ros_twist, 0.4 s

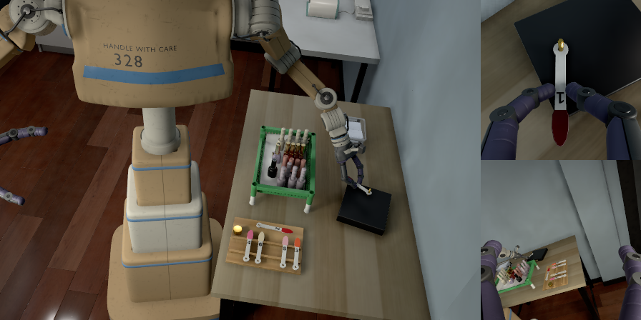R 427 -247 478, 23 97 -7, 87 -24 -43, 126, tips 0 -74 146, 0 74 147. L 131 647 45, 51 37 -78, 58 -81 0, 10, tips 0 13 145, 0 -14 146. Base. Camera 1113 33 1123, -71 15 -69, 14 99 7

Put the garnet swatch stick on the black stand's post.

right_twist: {linear: {x: 0.000, y: 0.000, z: 0.000}, angular: {x: 0.00, y: 0.00, z: 0.00}}
right_gripper: {position: 0.126}
right_thumb: {thumb_x: 0.000, thumb_y: 0.000, thumb_z: 0.000}
right_index: {index_x: 0.000, index_y: 0.000, index_z: 0.000}
left_twist: {linear: {x: 0.002, y: 0.000, z: 0.010}, angular: {x: 0.00, y: 0.00, z: 0.00}}
left_gripper: {position: 0.013}
left_thumb: {thumb_x: 0.000, thumb_y: 0.000, thumb_z: 0.000}
left_index: {index_x: 0.000, index_y: 0.000, index_z: 0.000}
cmd_vel: {linear: {x: 0.000, y: 0.000}, angular: {z: 0.000}}
